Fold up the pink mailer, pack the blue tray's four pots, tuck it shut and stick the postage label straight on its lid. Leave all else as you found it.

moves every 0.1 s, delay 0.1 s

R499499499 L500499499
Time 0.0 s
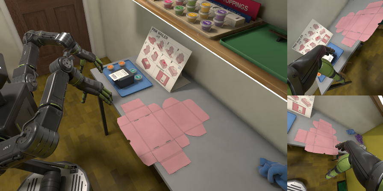C543 R450671425499600500599501510096t515488623i521606624m504606625r487607622l472604602e425636346 L426690504500600500401500489096t515512623i521394624m504394625r487393622l472396602e339660541

R500496499 L500496499
R500489499e500491501 L499489499e500491500
R499481499e500482500 L499481499e500483500
R499477499e500477501 L500476499e500478500
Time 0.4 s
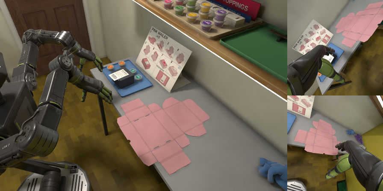C543 R450668425499600500599501510096t515488623i521606624m504606625r487607622l472604602e425635346 L426687504500600500401500489096t515512623i521394624m504394625r487393622l472396602e339658541

R500477498e500478501 L500476498e500478500
R500479499e500479501 L500478498e500481501
R499485499e501483500 L500485499e501487502
L499493499
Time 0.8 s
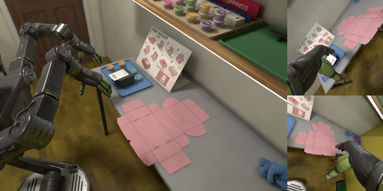C543 R450658425499600500599501511096t515488623i521606624m504606625r487607622l472604602e425623346 L426677503500600500401500489096t515512623i521394624m504394625r487393622l472396602e339647541

L499498499
hold
hold
hold
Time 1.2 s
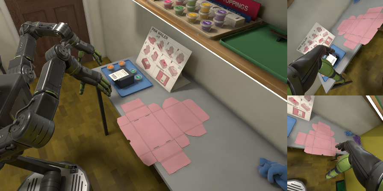C543 R450658425499600500599501510096t515488623i521606624m504606625r487607622l472604602e425623346 L426677504500600500401500489096t515512623i521394624m504394625r487393622l472396602e339647541

B500499501
B503493507
B509483517
R501499496 B515472528
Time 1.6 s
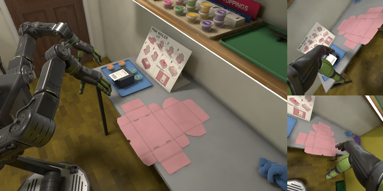C543 R451658425499600500599501512096t515488623i521606624m504606625r487607622l472604602e426623345 L425677504500600500401500488096t515512623i521394624m504394625r487393622l472396602e339646540

B520463537
B524455545
B528449552
B530446556
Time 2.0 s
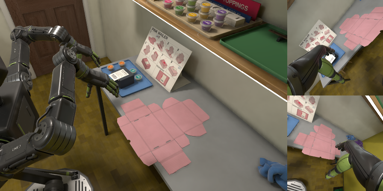C543 R461657420499600500597501526096t515488623i521606624m504606625r487607622l472604602e449623338 L425676494500600500403500474096t515512623i521394624m504394625r487393622l472396602e334646518

B530445556
B530446555
B528450552
B524456546
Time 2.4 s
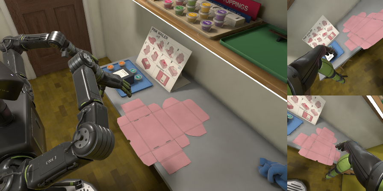C543 R473658418499600500592501540096t515488623i521606624m504606625r487607622l472604602e469623336 L426676486500600500408500460096t515512623i521394624m504394625r487393622l472396602e332647499

B520464537
B515473528
B509483518
hold
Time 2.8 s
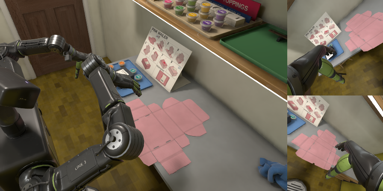C543 R482658418499600500587501550096t515488623i521606624m504606625r487607622l472604602e488623337 L428676481500600500413500450096t515512623i521394624m504394625r487393622l472396602e332647482

hold
hold
hold
hold
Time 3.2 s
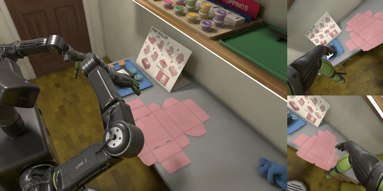C543 R480657419499600500587501550096t515488623i521606624m504606625r487607622l472604602e490623337 L426676482500600500413500450096t515512623i521394624m504394625r487393622l472396602e332647480

hold
hold
hold
hold
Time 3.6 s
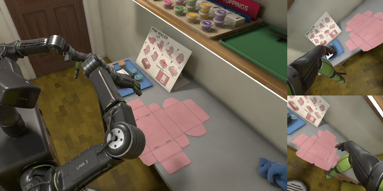C543 R481658419499600500587501550096t515488623i521606624m504606625r487607622l472604602e490623337 L427676481500600500413500450096t515512623i521394624m504394625r487393622l472396602e332646480

hold
hold
L500499499
L500500502499499499500
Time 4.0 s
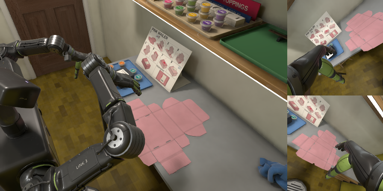C543 R481658419499600500587501550096t515488623i521606624m504606625r487607622l472604602e490623337 L427676481500600500413500450096t515512623i521394624m504394625r487393622l472396602e332647480

L501502507497497498500
L501505510496496497500e499514503
L502507512495496497500e499517504
L504509515494495496500e502520505
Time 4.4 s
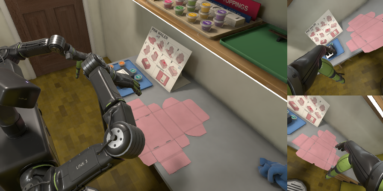C543 R481658419499600500587501550096t515488623i521606624m504606625r487607622l472604602e490623337 L427678485504600495416500446096t515512623i521394624m504394625r487393622l472396602e332651481

L507513516492495496500e505525507
L510516516491495496500e508528509
L513519515491496497500e512529509
L518522512492497498500e517530511
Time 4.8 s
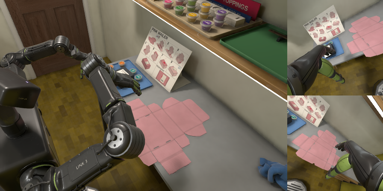C543 R481657419499600500587501550096t515488623i521606624m504606625r487607622l472604602e490623337 L431685492510598483420498440096t515512623i521394624m504394625r487393622l472396602e334662484

L522526508492497499500e522530511
L528526505492498500500e526526510
L533526500493501501500e532523510
L537526496495502502500e536518509
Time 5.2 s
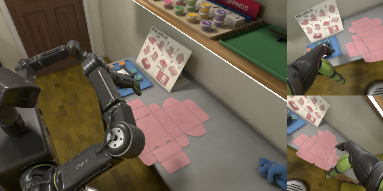C543 R481658419499600500587501550096t515488623i521606624m504606625r487607622l472604602e490623337 L442696496512595471422491438096t515512623i521394624m504394625r487393622l472396602e344675489

L539525492498503503500e540513508
L540522488500504504500e541509506
L540518485502505504500e543502505
L539515484504505505500e543497503
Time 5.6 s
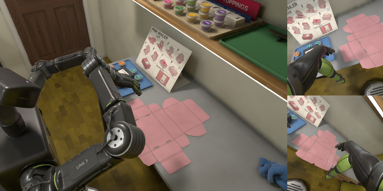C543 R481658419499600500587501550096t515488623i521606624m504606625r487607622l472604602e490623337 L459707492505594467419484443096t515512623i521394624m504394625r487393622l472396602e362681492

L537511485506505505500e542493501
L534507486508505505500e539489499
L530505488510504505500e537488497
L526502490510504505500e532486496
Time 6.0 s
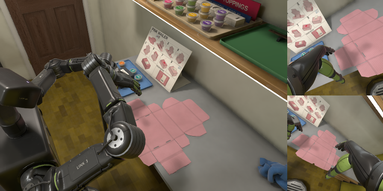C543 R481658419499600500587501550096t515488623i521606624m504606625r487607622l472604602e490623337 L475713487495597476416482448096t515512623i521394624m504394625r487393622l472396602e381678493

L522499492510503504500e530485495
L518497495510502503500e524485495
L514496497509502503500e520486495
L511496498508502502500e514489496
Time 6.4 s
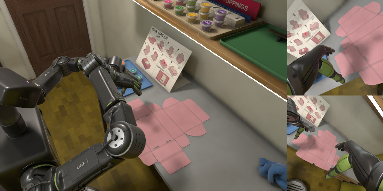C543 R481658419499600500587501550096t515488623i521606624m504606625r487607622l472604602e490622337 L485713486487599492415484449096t515512623i521394624m504394625r487393622l472396602e396670490

L507497498505501501500e511493497
L504497499503500501500
hold
hold
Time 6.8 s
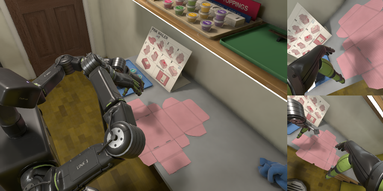C543 R481658419499600500587501550096t515488623i521606624m504606625r487607622l472604602e490623337 L487712486485599497415486449096t515512623i521394624m504394625r487393622l472396602e399668489

hold
hold
L499498498
L499497497
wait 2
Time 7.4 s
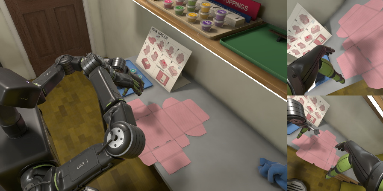C543 R481658419499600500587501550096t515488623i521606624m504606625r487607622l472604602e490623337 L487712485485599497415486449096t515512623i521394624m504394625r487393622l472396602e399668489

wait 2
R498500500501500501500
R496502502503501504500
R492503504504501507500e502502499
R489504506506502511500e502501498
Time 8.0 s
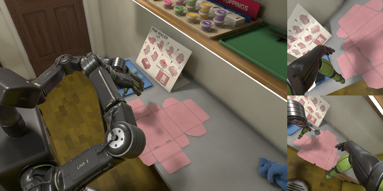C543 R480658420496600502587502550096t515488623i521606624m504606625r487607622l472604602e490623337 L487712485485599497415486449096t515512623i521394624m504394625r487393622l472396602e399668489

R486505509508503514500e503503498
R483506512510504517500e504505498
R480505513511506521500e504506498
R478502514511508525500e505507498
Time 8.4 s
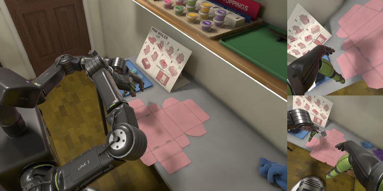C543 R474661425476596513587515547096t515488623i521606624m504606625r487607622l472604602e491624336 L487712485485599497415486449096t515512623i521394624m504394625r487393622l472396602e399668489

R476499516512509528500e506508497
R474495517513511532500e506508497
R474491517512514536500e506509496
R476485518511516540500e506509496
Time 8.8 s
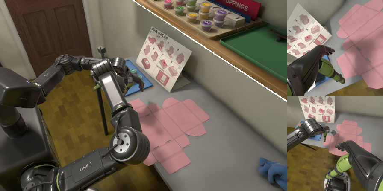C543 R460659434439569538579549538096t515488623i521606624m504606625r487607622l472604602e494628335 L487712485485599497415486449096t515512623i521394624m504394625r487393622l472396602e399668489

R481478518510518544500e507510496
R487473518509520548500e508512495
R495469518507521551500e507512495
R505466517505522554500e507513495
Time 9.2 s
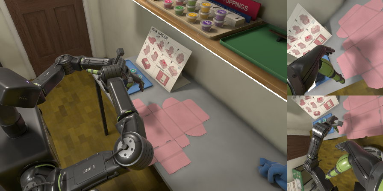C543 R452647444425513565540587529096t515488623i521606624m504606625r487607622l472604602e497632333 L487712485485599497415486449096t515512623i521394624m504394625r487393622l472396602e399668489

R516464516504523557500e507513494
R528467514503523560500e507513494
R540471511502523562500
R550478508502523563500
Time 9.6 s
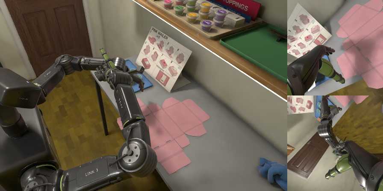C543 R463631453468458585468589532096t515488623i521606624m504606625r487607622l472604602e499637330 L487712485485599497415486449096t515512623i521394624m504394625r487393622l472396602e399668489

R556486505502522564500
R557496503503521565500
R550505502503519565500
R541514502504516565500e504514506
